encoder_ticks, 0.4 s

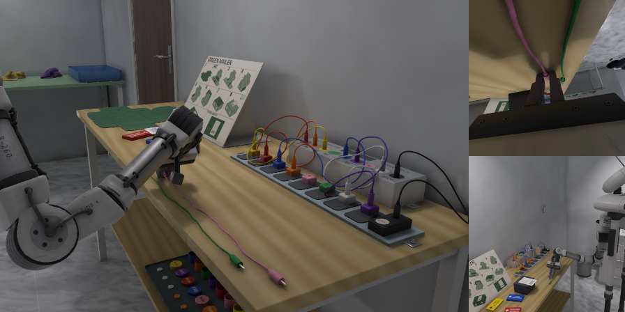R joints 61 32 -92 119 73 -87 128, 567 240 16, -20 68 -70, -96 -28 0, 11. Torso joints 682. Base. Camera 537 -773 368, 20 93 -30, 98 -21 0
2739,2411,1004,3402,2876,1058,3502,11,682,0,0,2048

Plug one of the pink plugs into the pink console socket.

2728,2417,1017,3409,2879,1054,3510,0,682,0,0,2048
